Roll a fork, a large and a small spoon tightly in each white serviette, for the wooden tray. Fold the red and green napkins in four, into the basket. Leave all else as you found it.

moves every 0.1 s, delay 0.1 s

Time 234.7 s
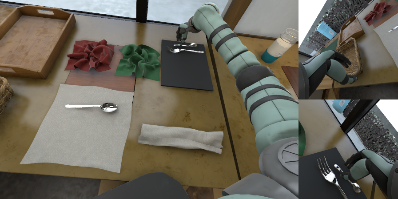C559 R554613406500600500474500597022t513522605i518557605m503556605e588574315 L397588266500600500540500408034t513484604i518437605m503438605e395502183 E477546

hold
hold
R499501498
R499503497
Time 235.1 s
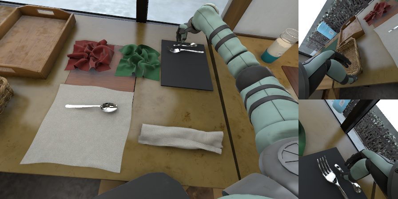C559 R554614406500600500474500597022t513522605i518557605m503556605e588574315 L397588266500600500540500408034t513484604i518437605m503438605e395502183 E477546

R499504497
R499504497
R499503498
R500502499
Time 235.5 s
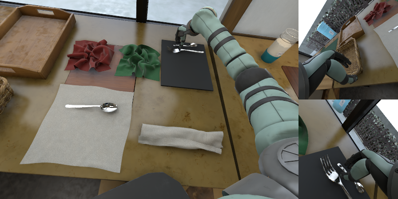C559 R553616405500600500474500597022t513522605i518557605m503556605e588575315 L397588266500600500540500408034t513484604i518437605m503438605e395502183 E477546

R500501499
R500501499
R500501499
hold
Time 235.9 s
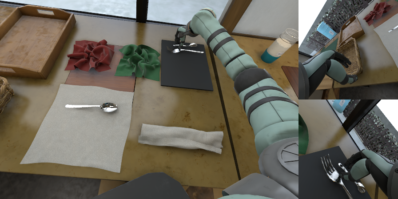C558 R553617405500600500474500597022t513523604i518557605m503556605e588576315 L397588266500600500540500408034t513484604i518437605m503438605e395503184 E477546

hold
Rt500504500i500495500m500495500
hold
Rt499504500i500495500m500495500
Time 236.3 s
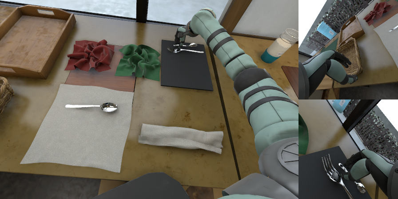C558 R553617405500600500474500597016t513525604i518554605m503553605e588576315 L397588266500600500540500408034t513484604i518437605m503438605e395503183 E477546

Rt500504500i500495500m500495500
Rt500504500i500495500m500495500
Rt500504500i500495500m500495500
Rt500504500i500495500m500495500
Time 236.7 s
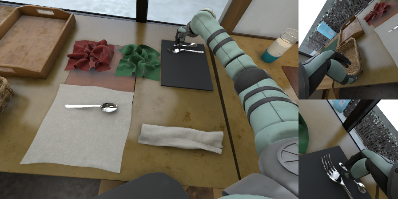C559 R553617405500600500474500597007t513529605i518548606m503548606e588576315 L397588266500600500540500408034t513484604i518437605m503438605e395502183 E477546

Rt500499500i500494500m500500499
Rt500503499i500498499m500499499
Rt500508498i499496498m501498499
Rt501513496i499496497m501496499
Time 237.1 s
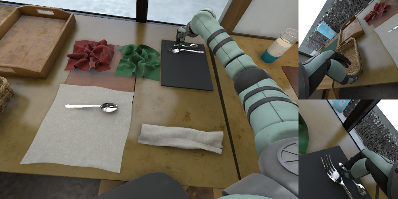C559 R553617405500600500474500597005t513529605i518545605m503547605e588576315 L397588266500600500540500408034t513484604i518437605m503438605e395502183 E477546

Rt501511497
Ri500496499m500497499
hold
Ri500495498
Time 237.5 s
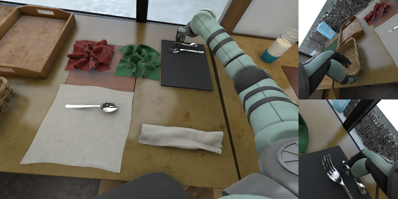C559 R553617405500600500474500597000t513536603i518544605m504543604e588576315 L397588266500600500540500408034t513484604i518437605m503438605e395502183 E477546

Rt501505498m500498500
hold
hold
Rm500499499
Rt501504499i500496499
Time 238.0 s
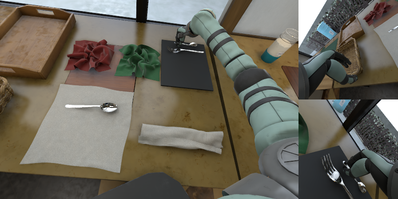C559 R553617405500600500474500597000t513536603i518543604m504542604e588576315 L397588266500600500540500408034t513484604i518437605m503438605e395502183 E477546

hold
hold
hold
R500499499
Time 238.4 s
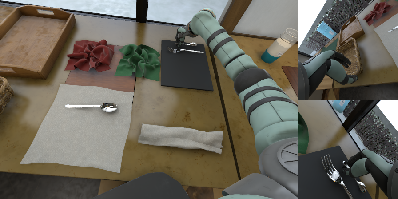C559 R553617405500600500474500597000t513535603i518543605m504542604e588576315 L397588266500600500540500408034t513484604i518437605m503438605e395502183 E477546

R500500499
R500500499
R501501498
hold
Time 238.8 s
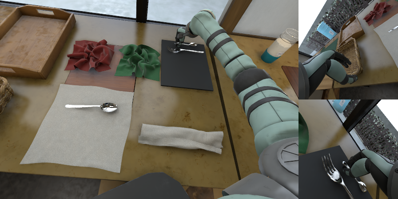C559 R553618405500600500474500597000t513535603i518543605m504542604e588576315 L397588266500600500540500408034t513484604i518437605m503438605e395502183 E477546

Rt501505498
hold
R500498499
hold
Rt500501499i499500499m500503500
Rt500493501i500507500m500509501
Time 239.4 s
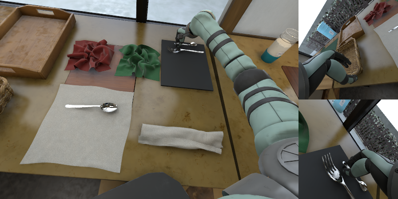C559 R553618405500600500474500597000t513536603i518543605m504542604e588576314 L397588266500600500540500408034t513484604i518437605m503438605e395502183 E477546

Rt500488501i500511500m500512501
Ri500511501m500510501
hold
hold
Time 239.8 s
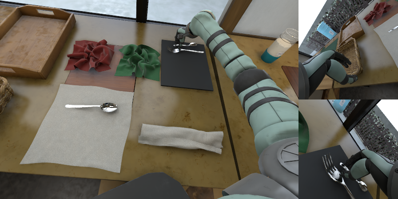C559 R553618405500600500474500597016t513525604i518554605m504554605e588576315 L397588266500600500540500408034t513484604i518437605m503438605e395502183 E477546

Rm500501500
hold
hold
R500494499
R500491499
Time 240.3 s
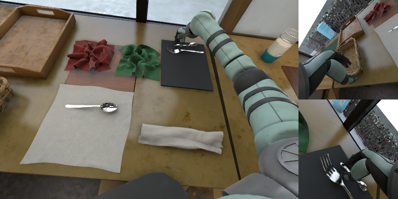C559 R553618405500600500474500597019t513524604i518556605m504555605e588576315 L397588266500600500540500408034t513484604i518437605m503438605e395502183 E477546

R500490499
R500490499
R501490499
R502490499
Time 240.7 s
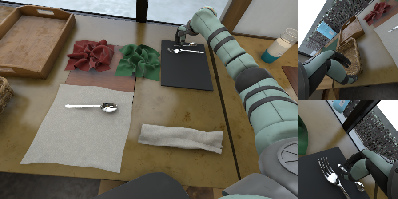C559 R553614405500600500474500597019t513524604i518556605m504555605e588575315 L397588266500600500540500408034t513484604i518437605m503438605e395502183 E477546

R509494501
R517497503
R521499504
R520499504
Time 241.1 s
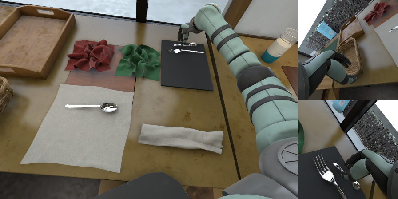C559 R558613406500600500474500597019t513524604i518556605m504555605e590573315 L397588266500600500540500408034t513484604i518437605m503438605e395502183 E477546

R520499504
R521499504
R521499504
R519498504
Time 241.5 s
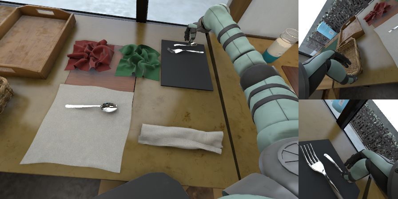C559 R567613409500600500474500597019t513524604i518556605m504555605e591572315 L397588266500600500540500408034t513484604i518437605m503438605e395502183 E477546

R511498502
hold
hold
hold
Rt500498501i500502501
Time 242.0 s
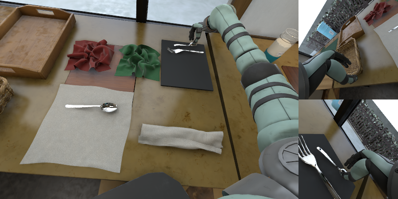C559 R571613410500600500474500597019t513524604i518556605m504555605e591571316 L397588266500600500540500408034t513484604i518437605m503438605e395502183 E477546

Rt499491502i499510502m500494497
Rt499480502i497521501m501482480
Rt500472499i496528498m501481466
Rt501474497i496523496m502489465
Rm501498477
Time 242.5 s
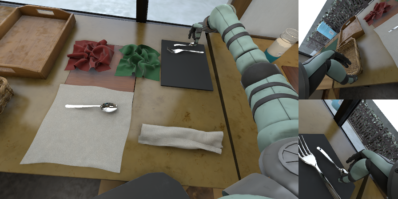C559 R571613410500600500474500597044t512501606i515580606m505536579e591571316 L397588266500600500540500408034t513484604i518437605m503438605e395502183 E477546

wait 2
Ri500501500
Rm500500499
Rt500508501i500492500
Rt500512497i500483492
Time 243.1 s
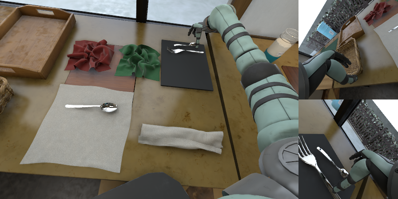C559 R571613410500600500474500597061t513490603i513589604m505536563e591571316 L397588266500600500540500408034t513484604i518437605m503438605e395502183 E477546

Rt500515491i500483488
Rt500513487i500488488
Rt500511489i500497494
Rt499504494i500497498
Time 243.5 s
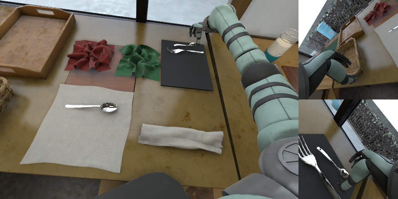C559 R571613410500600500474500597033t513507594i513569592m505536562e591571316 L397588266500600500540500408034t513484604i518437605m503438605e395502183 E477546

Rt499503498i500497500
hold
Rt500501500i500499500
Rt501501500
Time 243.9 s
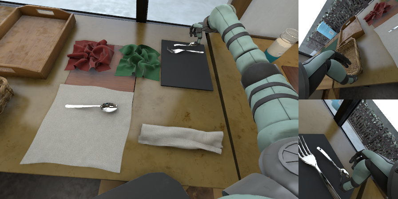C559 R571613410500600500474500597027t513512591i513566592m505536562e591571316 L397588266500600500540500408034t513484604i518437605m503438605e395502183 E477546

Rt501501500
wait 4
R500500499
R500501499
R500501499
R501501498
